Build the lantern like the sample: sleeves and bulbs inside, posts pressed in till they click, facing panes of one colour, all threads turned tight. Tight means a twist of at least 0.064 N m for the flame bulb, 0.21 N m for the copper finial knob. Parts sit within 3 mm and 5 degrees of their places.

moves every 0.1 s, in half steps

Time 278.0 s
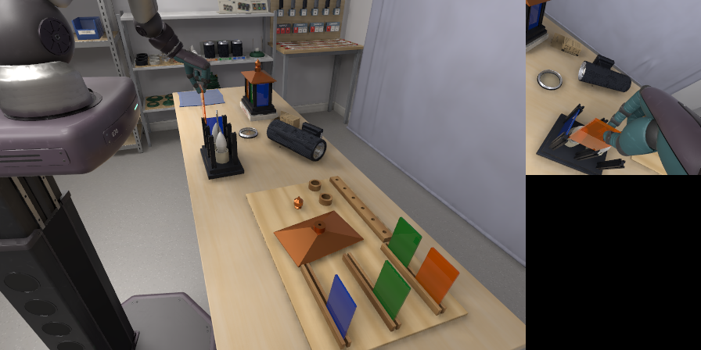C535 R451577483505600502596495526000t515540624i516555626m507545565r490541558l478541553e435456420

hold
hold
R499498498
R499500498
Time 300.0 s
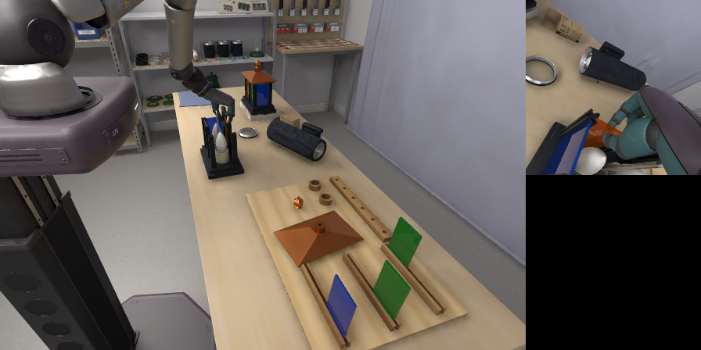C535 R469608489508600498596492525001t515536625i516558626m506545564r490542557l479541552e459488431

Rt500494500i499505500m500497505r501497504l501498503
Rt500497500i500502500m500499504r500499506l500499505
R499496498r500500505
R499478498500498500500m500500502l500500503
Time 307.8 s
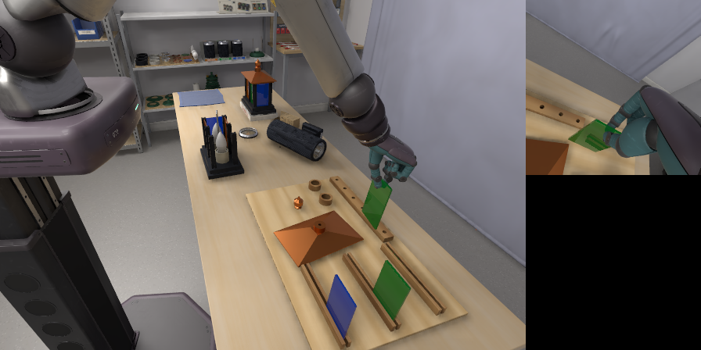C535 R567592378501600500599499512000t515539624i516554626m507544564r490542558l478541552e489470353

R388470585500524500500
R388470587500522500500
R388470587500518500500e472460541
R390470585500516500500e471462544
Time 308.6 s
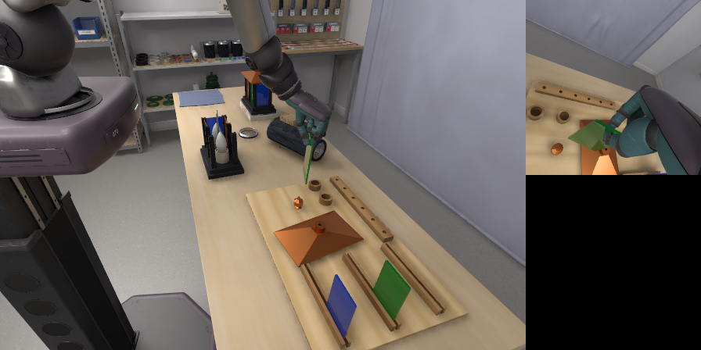C535 R530582407502600500600498492000t515539624i516554626m507545564r490542558l478542552e479456365

R390470585500500500500
R390470585500498500500
R390468585500494500500
R390468585500492500500
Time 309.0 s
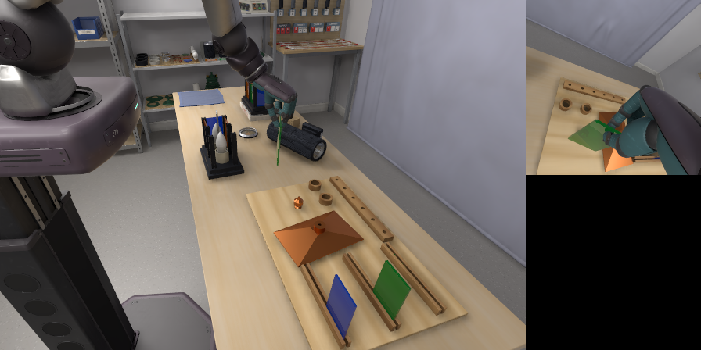C535 R511578422502600500600498493000t515539624i516554626m507545564r490542558l478542552e473452374

R389468583500490500500
R390470585500486500500
R389470583500484500500
R390470585500482500500e476498542
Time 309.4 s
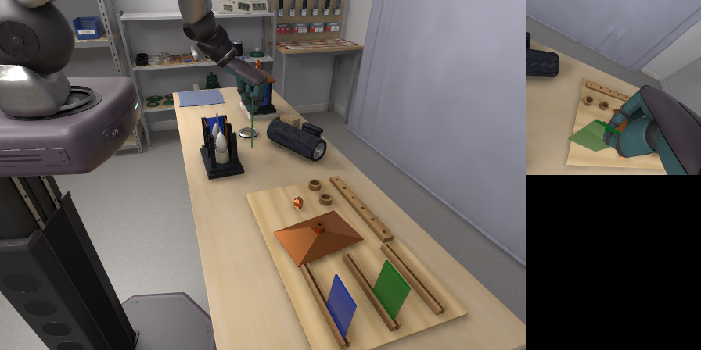C535 R493573437503600500600497500000t515539624i516554626m507545564r490542558l478542552e468450382

R390470585500480500500e477500544
R390472585500478500500e478504548
R390474585500476500500
R388478585500476500500
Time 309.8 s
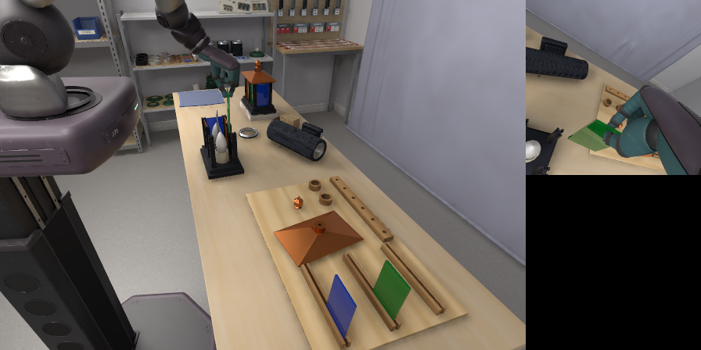C535 R475568451503600500599497512000t515539624i516554626m507545564r490542558l478542552e464450390

R396498578502476499500
R411528567502478499500
R436552548502484499500
R462556526500490500500
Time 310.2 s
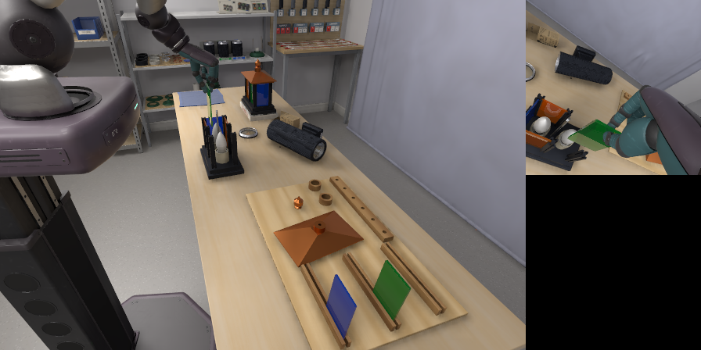C535 R459571464503600501597496525000t515539624i516554626m507545564r490542558l478542552e462455402

R481544511
hold
hold
hold
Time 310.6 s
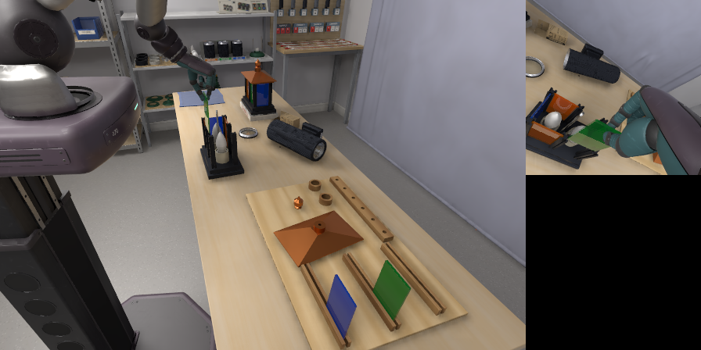C535 R457577465503600501596497526000t515539624i516554626m507545564r490542558l478542552e463459407

R499500498
hold
hold
R499502496501502497500
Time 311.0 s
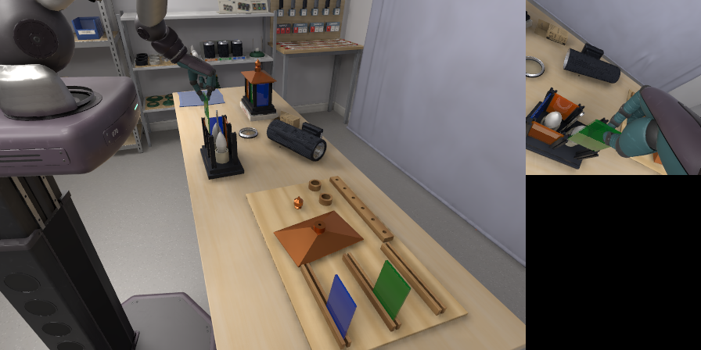C535 R457577465503600501596497526000t515539624i516554626m507545564r490542558l478542552e463460407

R497506497501502496500
R497512497
R497512499
R499514498
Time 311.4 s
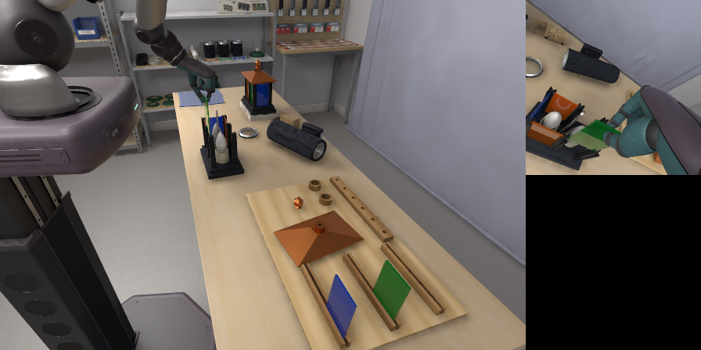C535 R457579465505600501597495526000t515539624i516554626m507545564r490542558l478542552e462461409

R499512496
R499508496
hold
hold
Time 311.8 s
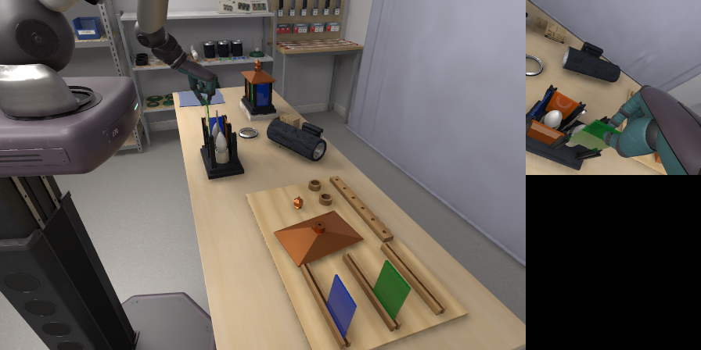C535 R457580465505600501597495526000t515539624i516554626m507545564r490542558l478542552e463462410

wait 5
R499518496
R499542496
R499568496
R499582498
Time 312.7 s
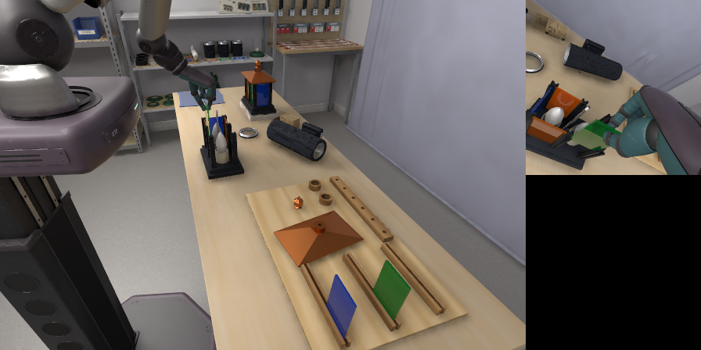C535 R457586465505600501597495526000t515539624i516554626m507545564r490542558l478542552e464466413

R497588499
R497588497499500498500
R497576497
R499562496
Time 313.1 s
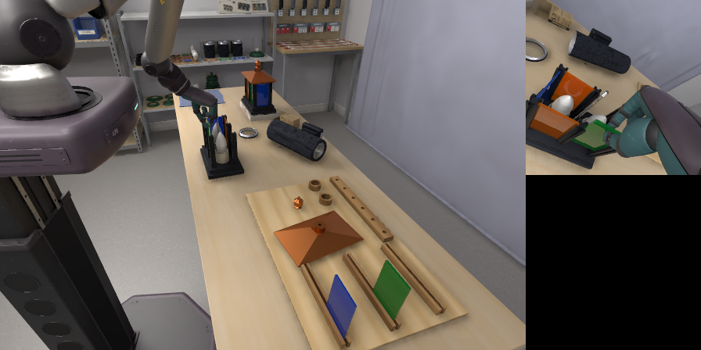C535 R457601465505600501596495526000t515539624i516554626m507545564r490542558l478542552e465478422

R499546498
R499534498
R499520496
hold
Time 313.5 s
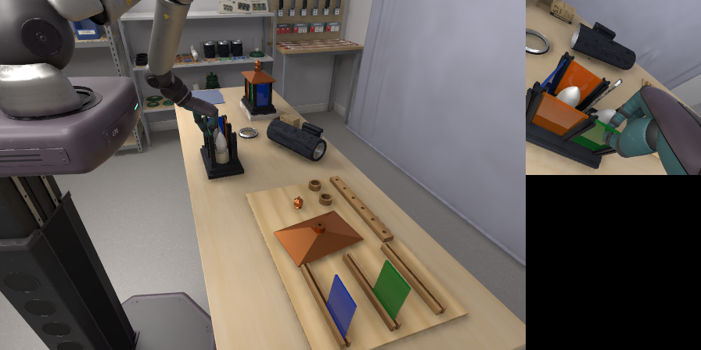C535 R457608465506600501596494526000t515539624i516553626m507545564r490542558l478542552e465484425

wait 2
Rt501506498i501494498
Rt500502499i500498499
Rt500499500i500501500
Rt500497500i500503500
Rt500495500i499505500
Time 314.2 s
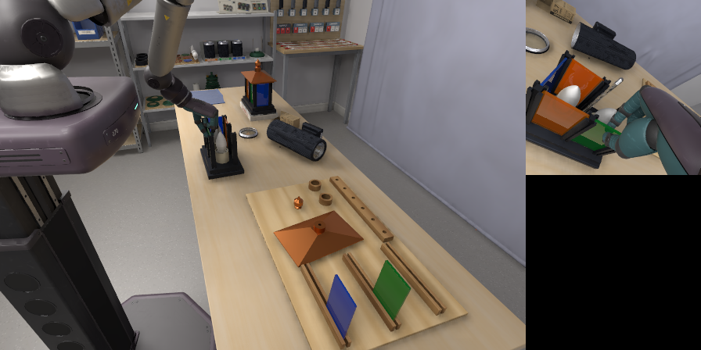C535 R457608465506600501596494526000t515537624i516555626m507545564r490542558l478542552e465484425

Rt500493500i499508500m500498503r500500502l500499502
Rt500496500i499506500m500498504l501497503
Rm500498505r500499506l501498504
R498496501m499501506l501498503
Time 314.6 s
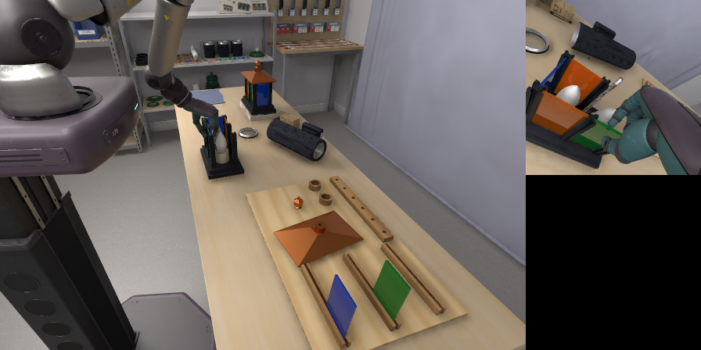C535 R457608465506600501596494526005t515532624i515562625m507542569r490541561l479539555e465484425

R499480498r500499505l500500502
R501456497m500501504l500500502
R512428487500498500500
R527410474500494500500m500500501l500500502e513420434
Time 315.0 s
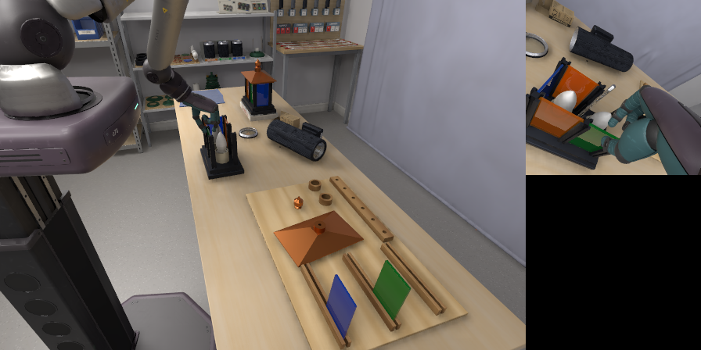C535 R458603465506600501596494526006t515532624i515562626m507543574r491540566l479539558e465479422

R555422451500490500500
R578446431501486502500
R596474416499484503500
R601490408499484503500
